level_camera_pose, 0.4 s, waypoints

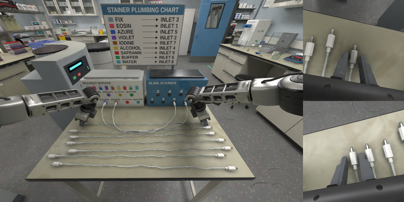R 298 445 395, 50 86 0, 0 0 -100, 23. L -379 445 392, -50 87 1, 2 0 100, 23. Base. Head 0 37. Camera 461, 0 60 80, 100 0 0
R575611349550586500500500400023 L405611348450587501502500600023 B500500500 E500500

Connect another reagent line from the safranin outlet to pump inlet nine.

R575611349550587500500500400000 L405611348450587500500500600000 E505500
